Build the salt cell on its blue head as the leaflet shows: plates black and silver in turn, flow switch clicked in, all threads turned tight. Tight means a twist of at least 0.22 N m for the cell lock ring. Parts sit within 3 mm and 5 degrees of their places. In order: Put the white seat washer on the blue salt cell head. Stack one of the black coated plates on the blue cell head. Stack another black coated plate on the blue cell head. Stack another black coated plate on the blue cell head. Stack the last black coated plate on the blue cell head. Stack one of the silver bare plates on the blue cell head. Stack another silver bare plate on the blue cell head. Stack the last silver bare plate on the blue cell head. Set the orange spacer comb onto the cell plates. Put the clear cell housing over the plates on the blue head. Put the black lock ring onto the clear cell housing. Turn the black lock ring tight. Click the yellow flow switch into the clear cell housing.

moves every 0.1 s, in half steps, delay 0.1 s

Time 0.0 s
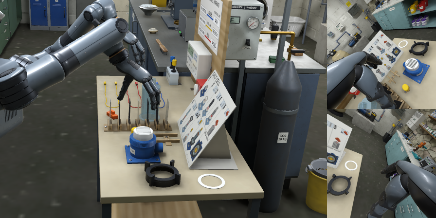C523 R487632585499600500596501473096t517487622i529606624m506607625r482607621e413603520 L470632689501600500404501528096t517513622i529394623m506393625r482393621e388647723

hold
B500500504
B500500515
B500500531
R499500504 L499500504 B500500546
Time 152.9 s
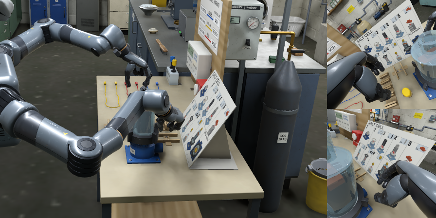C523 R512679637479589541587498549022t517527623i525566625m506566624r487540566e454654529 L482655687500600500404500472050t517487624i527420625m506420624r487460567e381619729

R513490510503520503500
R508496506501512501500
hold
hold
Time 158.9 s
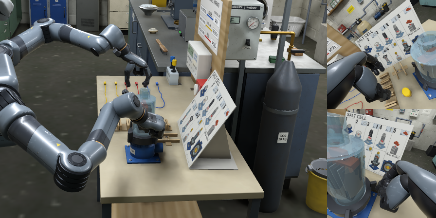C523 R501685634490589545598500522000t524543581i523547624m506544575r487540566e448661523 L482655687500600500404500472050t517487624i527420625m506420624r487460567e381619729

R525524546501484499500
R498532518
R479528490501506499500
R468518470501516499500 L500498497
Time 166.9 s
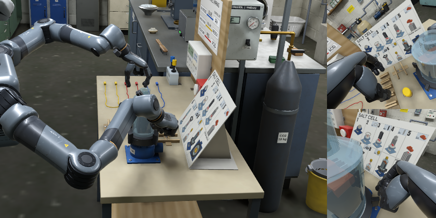C523 R509688643483588544593500536000t524543581i523547624m506544575r487540566e452668534 L482655687500600500404500472050t517487624i527420625m506420624r487460567e381619729

R468518470501516499500 L500498497
R452506460500522500500
R437504458500526500500
R424502471500528500500
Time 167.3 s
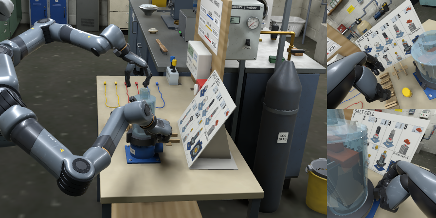C523 R503692637488588545596500527000t524543581i523547624m506544575r487540566e447670528 L482655687500600500404500472050t517487624i527420625m506420624r487460567e381619729

R417502489500528500500
R416502509499528501500 L499500501
R426498522499526501500
R460482508e505506517
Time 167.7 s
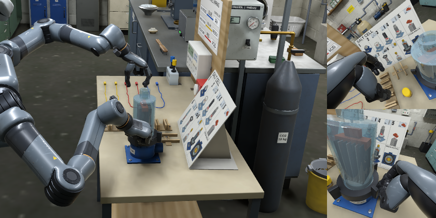C523 R486693634497588547600500506000t524543581i523547624m506544575r487540566e441676525 L482655687500600500404500472050t517487624i527420625m506420624r487460567e381619729

R502468487500496500500
R551468472499480501500
R587474474499472501500
R606484500500468500500
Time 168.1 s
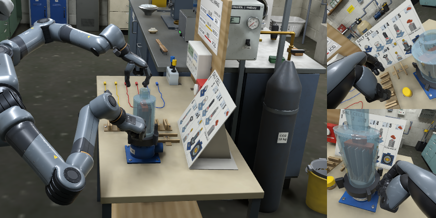C523 R485688633497588547600500506000t524543581i523547624m506544575r487540566e442674524 L481655687500600500404500472050t517487624i527420625m506420624r487460567e381619729

R604494530500466500500
R584502555500468500500
R557508564501474499500
R528506543501484499500
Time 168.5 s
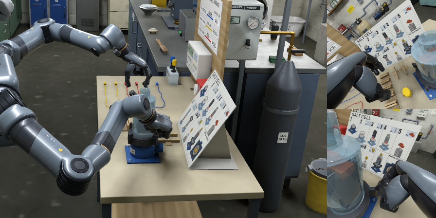C523 R506686637486588544596501529000t524543581i523547624m506544575r487540566e449668530 L482655687500600500404500472050t517487624i527420625m506420624r487460567e381619729

R508502514
L499498496
hold
hold
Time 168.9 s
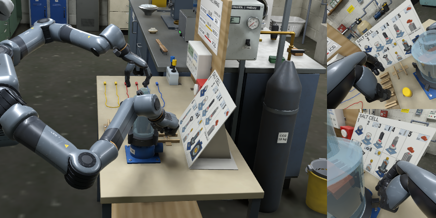C523 R509687642483588544593500536000t524543581i523547624m506544575r487540566e452668535 L482655687500600500404500472050t517487624i527420625m506420624r487460567e381619729

hold
R500502503 L499500501
R500502503
hold
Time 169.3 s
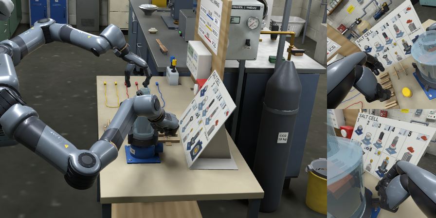C523 R509687642483588544593500536000t524543581i523547624m506544575r487540566e452668535 L482655687500600500404500472050t517487624i527420625m506420624r487460567e381619729

hold
R496516504500498500500
R491530506500496500500
R480528491500502500500
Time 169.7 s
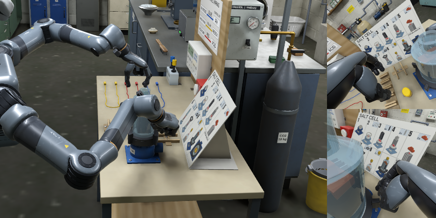C523 R509689643483588544593500537000t524543581i523547624m506544575r487540566e451669535 L482655687500600500404500472050t517487624i527420625m506420624r487460567e381619729

R471516473500512500500e479508464
R454508456500522500500
R438502454500526500500
R425500467500528500500
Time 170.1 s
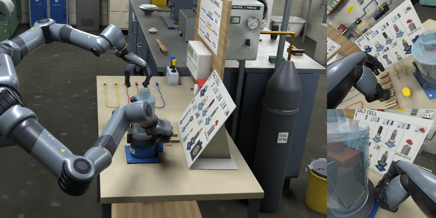C523 R505693640485588544595500532000t524543581i523547624m506544575r487540566e447671529 L482655687500600500404500472050t517487624i527420625m506420624r487460567e381619729

R418500485500528500500
R416502506500528500500
R425498520500526500500
R459482509
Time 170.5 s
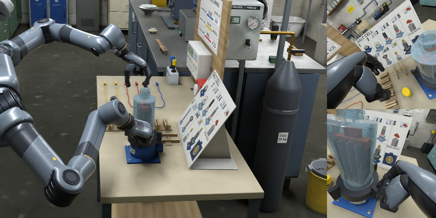C523 R487693634497588547600499508000t524543581i523547624m506544575r487540566e440677525 L482655687500600500404500472050t517487624i527420625m506420624r487460567e381619729

R503468489499496501500
R553468474499480501500e510458473
R588474476499472501500e517450475
R605484501501468501500
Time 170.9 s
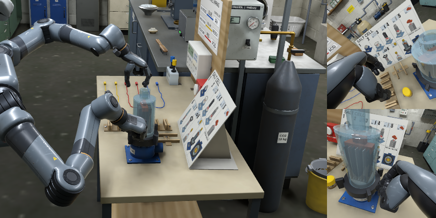C523 R486688633496588546600500509000t524543581i523547624m506544575r487540566e441675524 L481655687500600500404500472050t517487624i527420625m506420624r487460567e381619729

R603492531501466501500
R581502558500468500500
R556512566500474497500
R523524547501484499500
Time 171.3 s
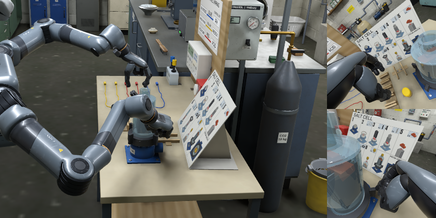C523 R506686638484588544595501532000t524543581i523547624m506544575r487540566e449669530 L482655687500600500404500472050t517487624i527420625m506420624r487460567e381619729

R497532517 L499498499
R479528487501506499500
R471518470501514499500 L500498497
R469508469500516500500
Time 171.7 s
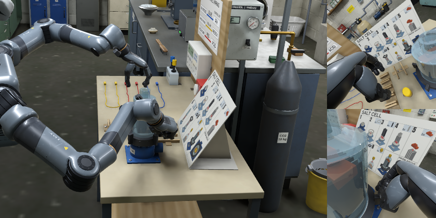C523 R507692643482588544593500537000t524543581i523547624m506544575r487540566e450671534 L482655687500600500404500472050t517487624i527420625m506420624r487460567e381619729

R469504474500514500500
R475500480500512500500 L499500501
R480500486500508500500 L499500501
hold
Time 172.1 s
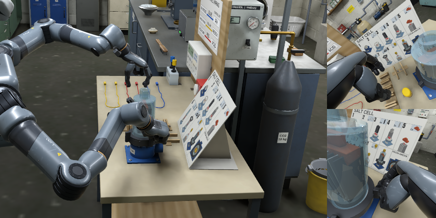C523 R501693637488588546596500527000t524543581i524548624m506544575r487540566e445674528 L482655687500600500404500472050t517487624i527420625m506420624r487460567e381619729

hold
R499500499499500501500
Rt500501500
R497500497
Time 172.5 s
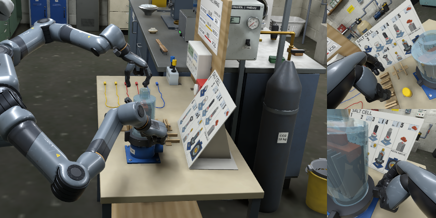C523 R500693636488588546597500525000t524543581i524549624m506544575r487540566e444674527 L482655687500600500404500472050t517487624i527420625m506420624r487460567e381619729

Ri500497499
R493502496500502500500
R489502494500504500500i500496498
R490502493i500495498
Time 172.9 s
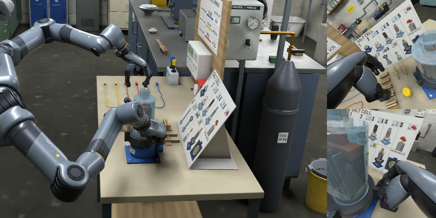C523 R500693635489588546597500524000t524544581i524550625m506544575r487540566e444674527 L482655687500600500404500472050t517487624i527420625m506420624r487460567e381619729

hold
Ri499490496
hold
hold
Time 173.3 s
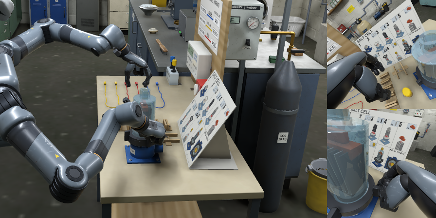C523 R499693635489588546597500523000t524544581i524550625m506544575r487540566e443674526 L482655687500600500404500472050t517487624i527420625m506420624r487460567e381619729

R490500496499502499500i499490496
R486500494499504499500i499490496
Ri499489496
R493502496i499489496
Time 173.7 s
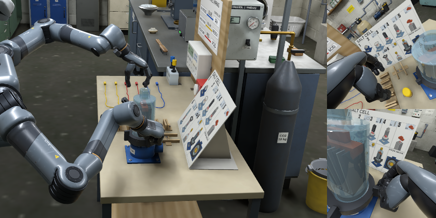C523 R498693635491588546598499521000t524544581i524551625m506544575r487540566e443675526 L482655687500600500404500472050t517487624i527420625m506420624r487460567e381619729

Ri499491497
Ri499489496
R496500499i499489496
R510494499499494501500i499488495e511486500
R527484499499488501500i499488495e518476502
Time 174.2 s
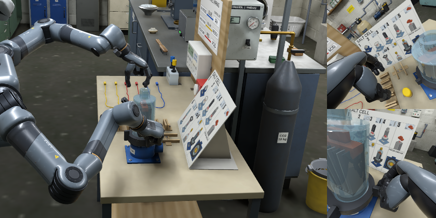C523 R498693635491588546598499521000t524544581i524550625m506544575r487540566e443675526 L482655687500600500404500472050t517487624i527420625m506420624r487460567e381619729

R534460489500490500500e518468499
R533440479500494500500i500496498
R533434474500496500500i500500501
R529436478i500501501
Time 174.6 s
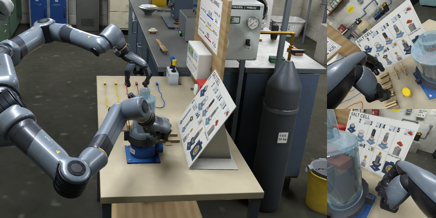C523 R504686632488589545596500527000t524543581i523544623m506544575r487540566e446669526 L482655687500600500404500472050t517487624i527420625m506420624r487460567e381619729

R517460486i500502501
R506484494
hold
hold
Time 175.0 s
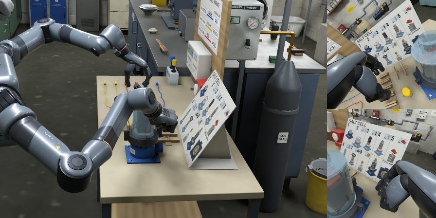C523 R508677629487588545596500528000t524544581i524547624m506544575r487540566e448664525 L482655687500600500404500472050t517487624i527420625m506420624r487460567e381619729

hold
hold
R499500499
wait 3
L500496500500498500500t500505500i501494500m500494501
L500500500500496500500
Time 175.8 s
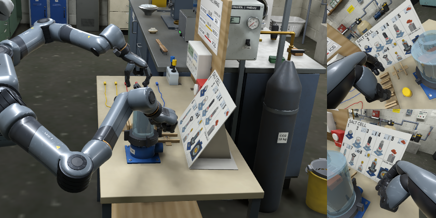C523 R508677629487588545596500528000t524544581i524547624m506544575r487540566e448664525 L482655687500600500404500472051t517487624i527420625m506420624r487460567e381619729

L500546500500494500500m500495500
L499600499500494500500t500502500
R501500499 L499630499500494500500e507550504
R500500500 L499630501500492500500e504546504
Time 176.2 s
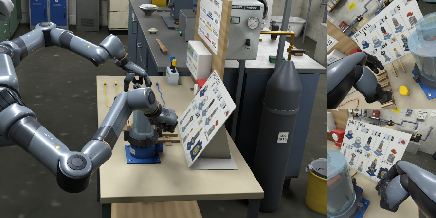C523 R508677629487588545596500528000t524544581i524547624m506544575r487540566e448664525 L482665687500600500405500468061t517492624i527414625m506414625r487460567e382623730

L497618500500494500500
L499602499499494499500
L499582499
L497562500
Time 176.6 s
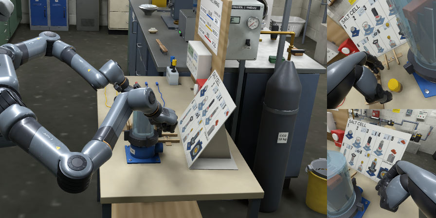C523 R508677629487588545596500528000t524544581i524547624m506544575r487540566e448665525 L482693687500600500407500463062t517492624i527414625m506414624r487460567e383633730

L500532500
R500500500 L500510500
R500500500
hold
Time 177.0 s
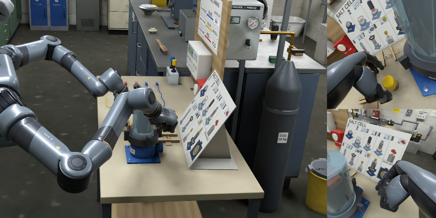C523 R508677629487588545596500528000t524544581i524547624m506544575r487540566e448665525 L482699687500600500407500463062t517492624i527414625m506414624r487460567e384637730

hold
hold
L500498500
L501498499
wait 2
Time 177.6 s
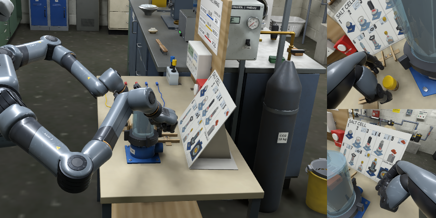C523 R508677629487588545596500528000t524544581i524547624m506544575r487540566e448665525 L482699687500600500407500463062t517492624i527414625m506414624r487460567e384637730

hold
L499516499t500495500i500505500m500505500
L499532499
L499542499t500495500i500505500m500505500
L500538500t500496500i500505500m500505500e509514494
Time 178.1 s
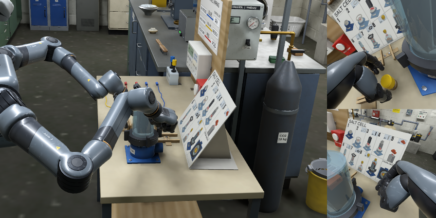C523 R508677629487588545596500528000t524544581i524547624m506544575r487540566e448665525 L482702687500600500407500463055t517489624i527418625m506418624r487460567e384639729

L500526500t500496500i500505500m500505500
Lt500496500i500505500m500505500
Lt500496500i500505500m500505500
Lt500496500i500505500m500505500
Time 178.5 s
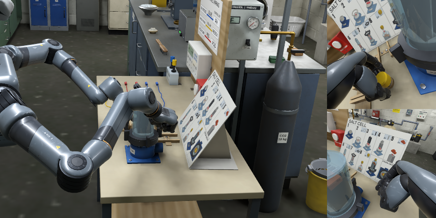C523 R508677629487588545596500528000t524544581i524547624m506544575r487540566e448664525 L482707687500600500407500463044t517484624i526424625m506424624r487460567e385641729

Lt500496500i500505500m500505500
Lt500496500i500505500m500505500
Lt500496500i500500499m500500501
Lt500496500i500499500m500499500
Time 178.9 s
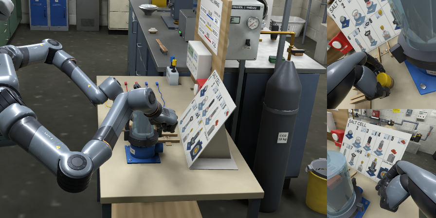C523 R508677629487588545596500528000t524544581i524547624m506544575r487540566e448664525 L482707687500600500407500463034t517480624i526429625m506429625r487460567e385641729

Lt500493499i500505500m500504499
Lt502480495i499514498m500512496r500500498
L500496500t503467488i498520494m500519492r500500497
L499474501501498501500t504464486i498521493m500519492
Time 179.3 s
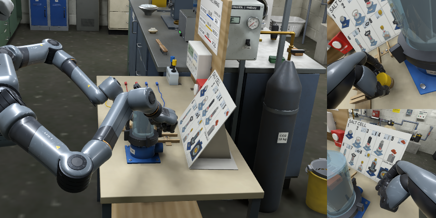C523 R508677629487588545596500528000t524544581i524547624m506544575r487540566e448664525 L482707687500600500407500463032t517477624i526429625m506429625r487460567e385641729

L499444499t504463486i498522493m500520492r500500497
L500414497r500500497
Re501500501 L501394496r500500497e497448503
L504380490t505463485r500500497e500444500
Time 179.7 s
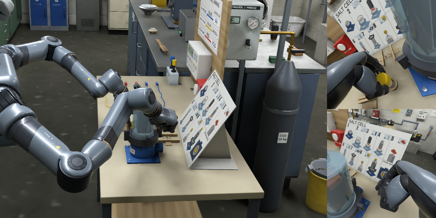C523 R508677629487588545596500528000t524544581i524547624m506544575r487540566e448664525 L482697687500600500407500462029t516476624i526431625m506431624r487460562e384637729

L504374487e501442496
L503372486r500499497e507446490
L504370484e506446489
L507370482
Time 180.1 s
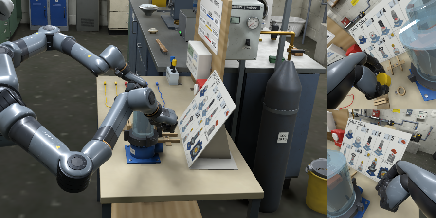C523 R508677629487588545596500528000t524544581i524547624m506544575r487540566e448664525 L482671684500600500407500462029t516476623i526431625m506431624r487460559e385625729

L507374476r500499499
L510380462
L515390444
L521424415e556460446
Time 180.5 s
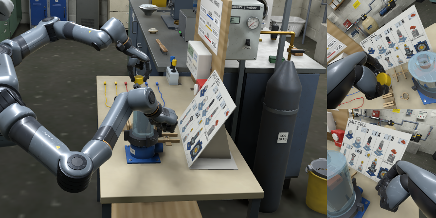C523 R508677629487588545596500528000t524544581i524547624m506544575r487540566e448664525 L484644678500600500407500462029t516476623i526431625m506431624r487458557e389615724

L525458397501500499500e563468436
R500500497 L525476400e556476437
L521480418e544482445
R499500501 L512502452e526496469
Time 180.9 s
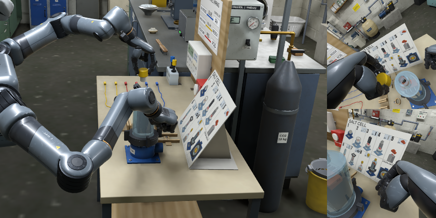C523 R508677629487588545596500528000t524544581i524547624m506544575r487540566e448664525 L488632661500600500407500463029t516476623i526431625m506431624r487458557e401607711

L503524480e511508492
L500524497
hold
hold
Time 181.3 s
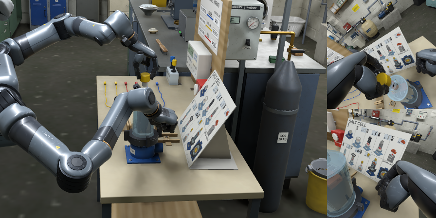C523 R508677629487588545596500528000t524544581i524547624m506544575r487540566e448664525 L490634652500600500407500463029t516476623i526431625m506431624r487458557e405608707

hold
hold
hold
L500508503497500500500
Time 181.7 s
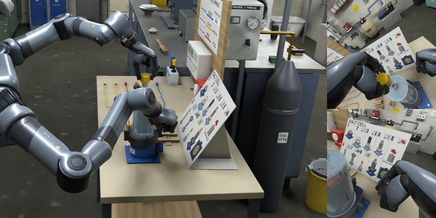C523 R508677629487588545596500528000t524544581i524547624m506544575r487540566e448664525 L490634652500600500407500463029t516476623i526431625m506431624r487458557e405608707

L500514503496500499500
L499514501
L500514500
L500516500
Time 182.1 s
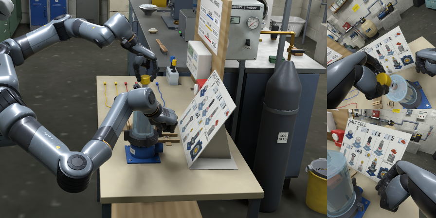C523 R508677629487588545596500528000t524544581i524547624m506544575r487540566e448664525 L490637652501600498407500463029t516476623i526431625m506431624r487458557e404609709

L499518499
L500520500
L500520500
L499512501
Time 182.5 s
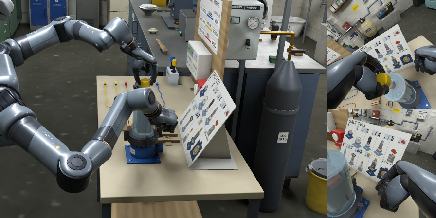C523 R508677629487588545596500528000t524544581i524547624m506544575r487540566e448664525 L490640652501600498407500463029t516476623i526431625m506431624r487458557e405611709

Lt506463485r500499499
hold
hold
L500508500
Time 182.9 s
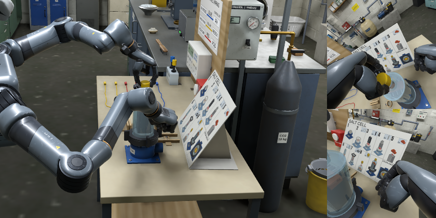C523 R508677629487588545596500528000t524544581i524547624m506544575r487540566e448664525 L490642652501600498407500463029t517476623i526431625m506431624r486457556e405612710

L500514500
L500520500
L500524500
L500528500
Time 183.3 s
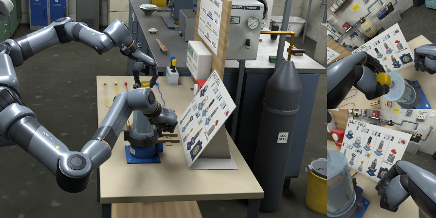C523 R508677629487588545596500528000t524544581i524547624m506544575r487540566e448664525 L490642652501600498407501463028t517476623i526431625m506431624r486457556e405612710

L500530500
hold
Lt504464486i498522493
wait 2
R504500501 L500514500
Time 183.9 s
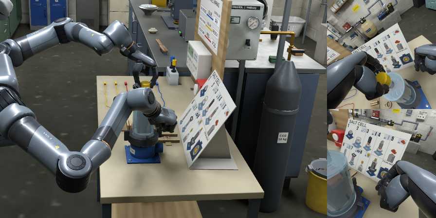C523 R507677629487588545596500528000t524544581i524547624m506544575r487540566e448664525 L490643652502600498407501462028t517475623i526430625m506430624r486457556e405613710

L500502500
L500494500
L499490499
L497488500
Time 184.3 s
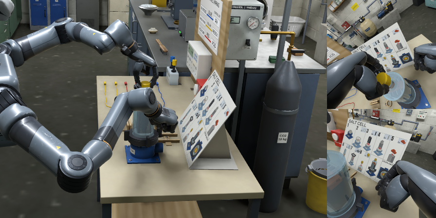C523 R508677629487588545596500528000t524544581i524547624m506544575r487540566e448664525 L491642652500600498407499463028t517475623i526430625m506430625r486457556e405612710

hold
hold
L499492499t502481495i499511498m500510497
L500494500t500499500i500500501m500501500
L500496500t500501500i500499500m500499500
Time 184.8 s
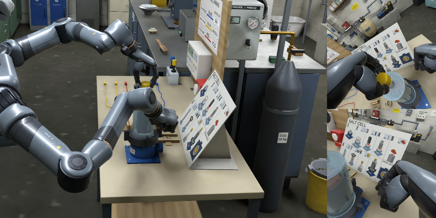C523 R508677629487588545596500528000t524544581i524547624m506544575r487540566e448664525 L491642652500600498407500463030t517476623i526430625m506430625r486457556e405612709

Lt500501499i500499499m500499499e497494500
Lt500501499i500498499m500498499
L497496500t500501500i500497500m500497500
L497472500t500508500i501493500m500492500r500501504
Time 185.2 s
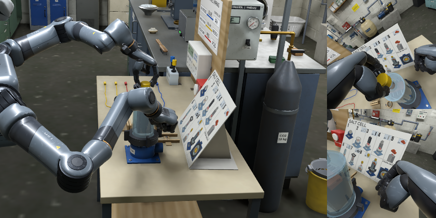C523 R508677629487588545596500528000t524544581i524547624m506544575r487540566e448664525 L491641652501600498407500463035t517479623i526427625m506428625r486457556e405611709

L493448501t500512501i501489500m500489500r500503506
L470440498t500509501i501492500m500492500r500502507
L442446498r500501506
L419460500t500501500r500500504e460476528
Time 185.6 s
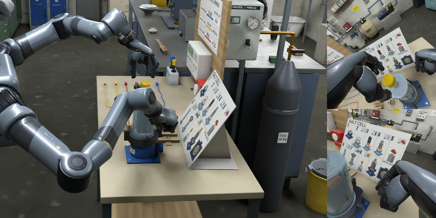C523 R508677629487588545596500528000t524544581i524547624m506544575r487540566e448664525 L486631652501600498407500463055t517489624i527417625m506417625r487460563e403608709

L407474502r500500503e454480533
L401480502e452484533
L404482499e453486529
L418486499500500503500
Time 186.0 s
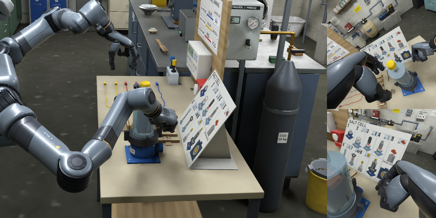C523 R508677629487588545596500528000t524544581i524547624m506544575r487540566e448664525 L469626652502600498407501463056t517489624i527417625m506417625r487460566e394604716

L436490498
L465494498
L489498500
hold
